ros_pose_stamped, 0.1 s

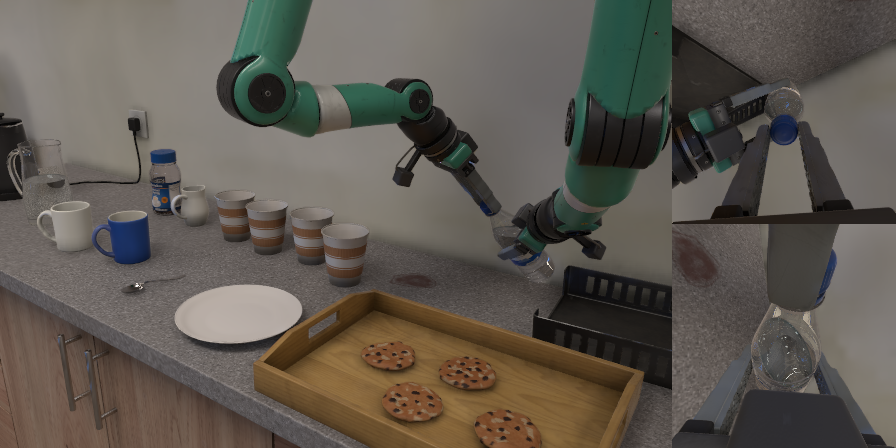R 349 91 113, 55 66 -51, 73 -9 68, 58. L 276 110 196, 65 -22 -73, 35 94 2, 30. Base. Camera -557 -403 472, 65 69 -32, 73 -68 0
right_pose: {position: {x: 0.3489, y: 0.0907, z: 0.1131}, orientation: {x: 0.546, y: 0.674, z: 0.497, w: 0.006}}
right_gripper: {position: 0.0578}
left_pose: {position: {x: 0.2757, y: 0.1104, z: 0.1956}, orientation: {x: 0.167, y: 0.915, z: -0.056, w: 0.363}}
left_gripper: {position: 0.0295}
base: {forward: 0.0000, left: 0.0000, turn_left: 0.000}

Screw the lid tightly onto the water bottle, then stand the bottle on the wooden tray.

right_pose: {position: {x: 0.3487, y: 0.0908, z: 0.1140}, orientation: {x: 0.546, y: 0.674, z: 0.498, w: 0.004}}
right_gripper: {position: 0.0533}
left_pose: {position: {x: 0.2764, y: 0.1111, z: 0.1936}, orientation: {x: 0.430, y: 0.824, z: 0.054, w: 0.365}}
left_gripper: {position: 0.0251}
base: {forward: 0.0000, left: -0.0001, turn_left: 0.000}
